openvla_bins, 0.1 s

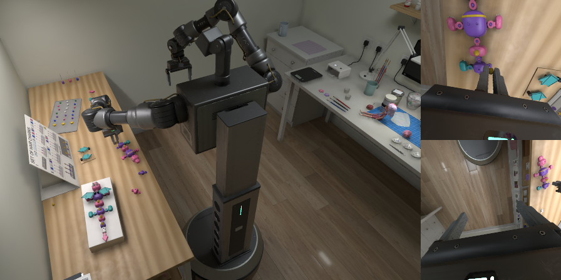R -167 -325 1655, 0 73 68, -89 31 -34, 110. L -564 11 1810, 1 74 68, -88 32 -34, 11. Base. Camera 1299, 0 -73 -68

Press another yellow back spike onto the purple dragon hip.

128 128 128 128 128 128 255 131 124 133 128 128 128 1 128 128 128
